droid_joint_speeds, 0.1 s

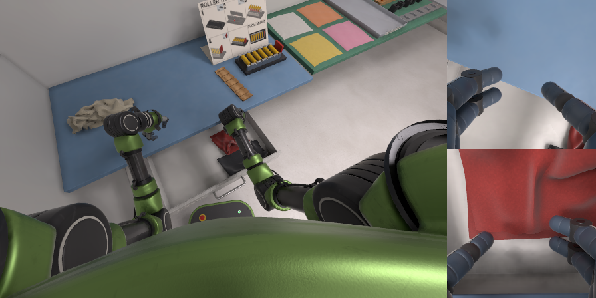R joints -17 8 93 -36 -82 -98, 567 -134 743, 17 11 -98, -48 88 2, 55, tips 0 -37 145, 12 36 147, -12 35 147. L joints 6 0 129 29 -90 129, 507 220 902, 24 9 -97, 63 -77 9, 39, tips 0 29 146, 12 -27 147, -12 -27 147. Torso joints 561. Base. Head -9 66. Camera 92 -8 1544, 40 -6 -91, -15 -99 0

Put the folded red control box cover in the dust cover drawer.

[0.04, -0.05, 0.39, -0.02, -0.25, -0.28, 0.56, 0.000, 0.000, 0.000, 0.000, 0.000, 0.000, 0.000, 0.000, 0.000, 0.00, 0.00, 0.00, 0.00, 0.00, 0.00, 0.68, 0.000, 0.000, 0.000, 0.000, 0.000, 0.000, 0.000, 0.000, 0.000, 0.000, 0.000, 0.000, 0.00, 0.00, 0.00]
